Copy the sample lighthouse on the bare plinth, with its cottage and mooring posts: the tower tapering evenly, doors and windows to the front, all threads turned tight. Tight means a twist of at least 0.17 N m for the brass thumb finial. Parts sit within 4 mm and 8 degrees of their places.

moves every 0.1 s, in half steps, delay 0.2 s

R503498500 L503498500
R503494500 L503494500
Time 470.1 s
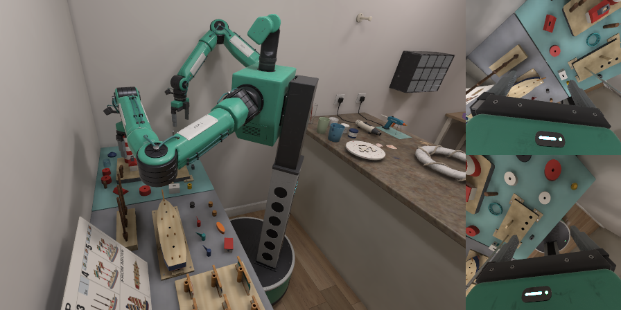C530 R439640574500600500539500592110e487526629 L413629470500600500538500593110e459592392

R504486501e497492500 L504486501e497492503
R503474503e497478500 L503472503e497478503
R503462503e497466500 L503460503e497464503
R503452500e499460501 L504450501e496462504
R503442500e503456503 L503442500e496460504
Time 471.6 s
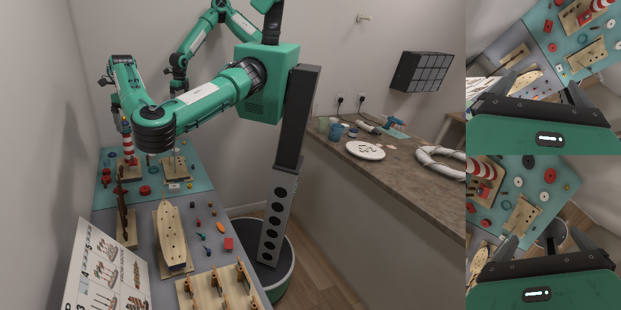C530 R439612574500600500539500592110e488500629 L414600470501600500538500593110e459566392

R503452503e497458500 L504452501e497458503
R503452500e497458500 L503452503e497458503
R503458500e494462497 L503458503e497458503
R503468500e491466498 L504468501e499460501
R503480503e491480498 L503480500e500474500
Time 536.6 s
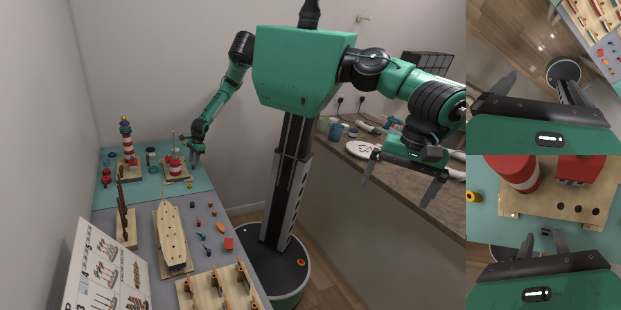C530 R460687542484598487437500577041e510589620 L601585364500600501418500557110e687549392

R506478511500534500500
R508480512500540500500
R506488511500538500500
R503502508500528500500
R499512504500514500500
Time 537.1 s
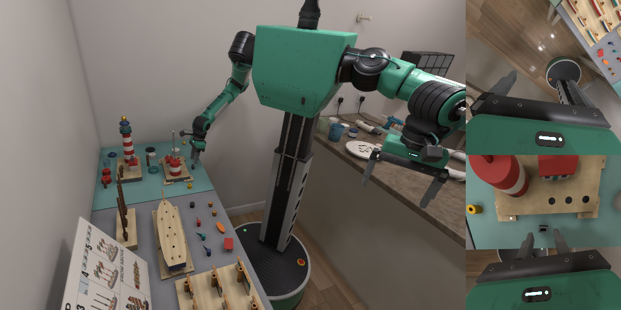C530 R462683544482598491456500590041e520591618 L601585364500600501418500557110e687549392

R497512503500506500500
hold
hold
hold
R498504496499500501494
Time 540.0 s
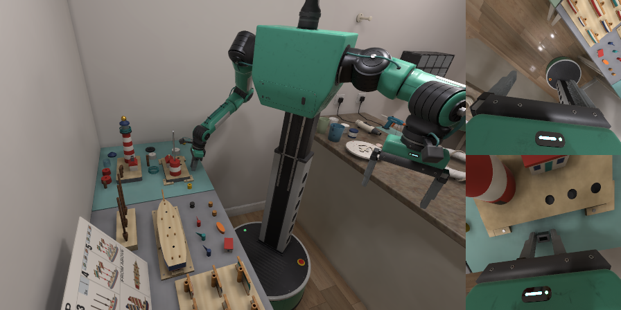C530 R460695542479598494470500595031e525601610 L601585364500600501418500557110e687549392

R503466503500500500510
R502474504
R499484501
hold
hold
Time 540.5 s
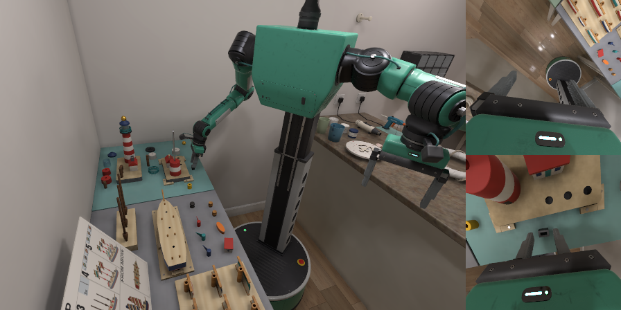C530 R461688542480598494470500595041e526599612 L601585364500600501418500557110e687549392

hold
hold
R509490502
R517482502500502500500e509488508
R517494502
R510514501
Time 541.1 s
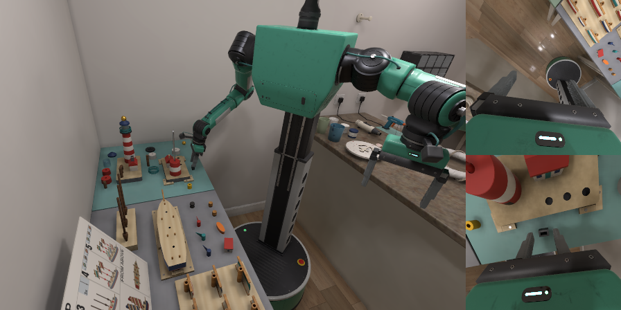C530 R461687542480598494470500595041e526598612 L601585364500600501418500557110e687549392

R503516500499500499500
R501506501
hold
hold
R494488500500502500500
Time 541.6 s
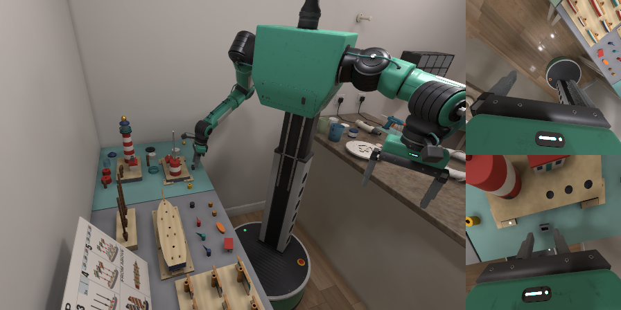C530 R464688541480598494471500596041e527598613 L601585364500600501418500557110e687549392

R487480499
R483494498
R486512498
R490514499
hold
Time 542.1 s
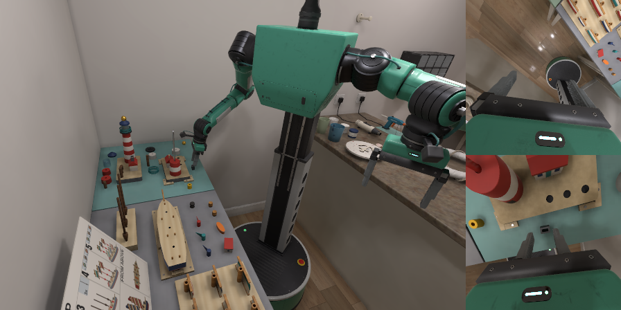C530 R462686541480598494472500596041e526598613 L601585364500600501418500557110e687549392

hold
hold
R500506503500500500491
R497514503500500500486
R496522502500498500500
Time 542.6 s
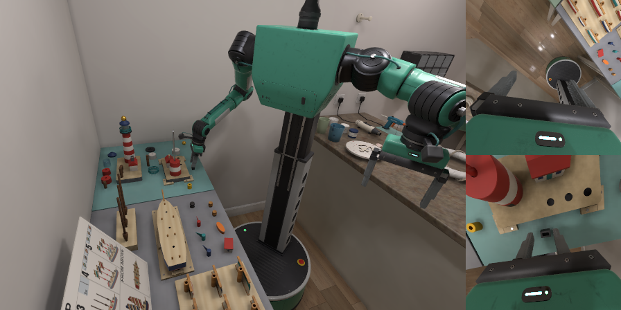C530 R460688541480598494471500596041e524599612 L601585364500600501418500557110e687549392

R499526501
R499528501
R499532501
R499534501
R499534501497500497481
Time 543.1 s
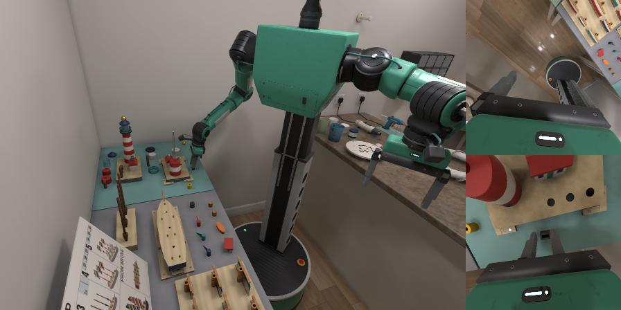C530 R460690541479598495470499596027e524600611 L602586364500600501418499557110e687549392

hold
R500534497
hold
hold
hold
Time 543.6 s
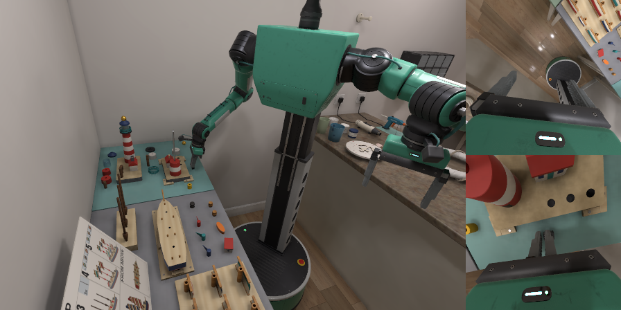C530 R460690540479598495470498595007e524601610 L602586364500600501418499557110e686549392

hold
R500530503498500496524
hold
R499530507
hold
R498526514500502497503
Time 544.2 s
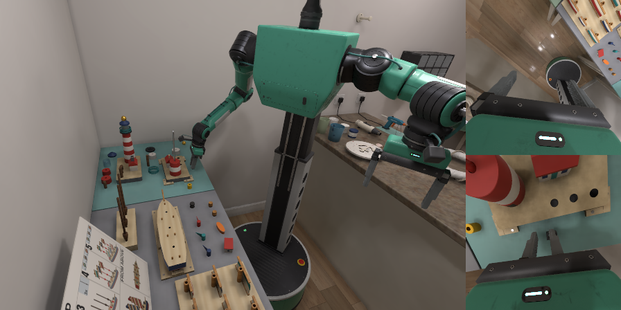C530 R460690539479598494470499595030e524601610 L602586364500600501418499557110e687549392

R499520513
R499508516500502497507
R501492514
R500482508499500499500
R501476501
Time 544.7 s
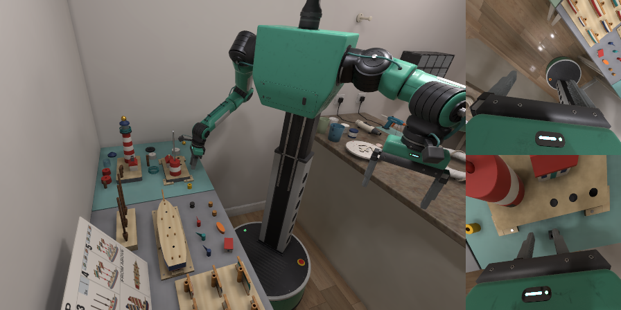C530 R460690540479598495471499596039e524601610 L601586364500600501418499557110e686549391

R504482501
hold
R500498503500500500503
hold
hold
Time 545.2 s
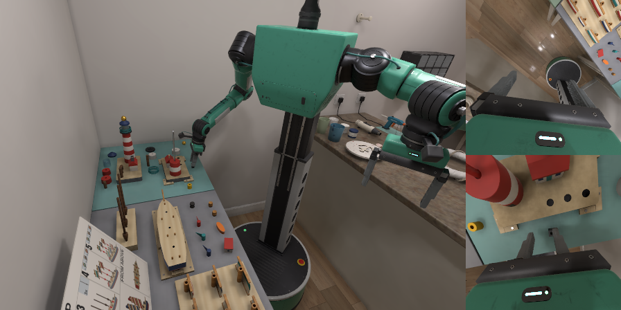C530 R460686541480598494471499596039e524599612 L601585364500600501418500557110e687549392

hold
hold
hold
R500502508499502499500
R498504517
R496510528500504500500
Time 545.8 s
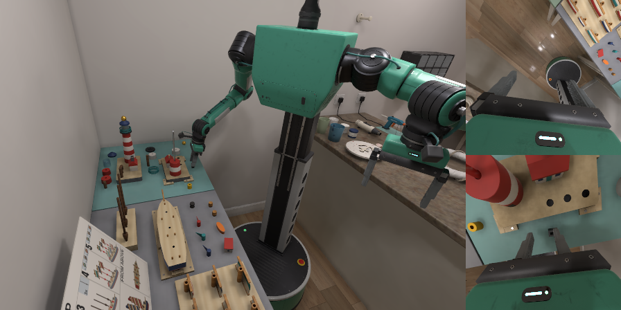C530 R460686541480598494471499596042e524599612 L601585364500600501418500557110e687549392

R496516531500506500496
R498524523
R499530510
R500530503
R500522503
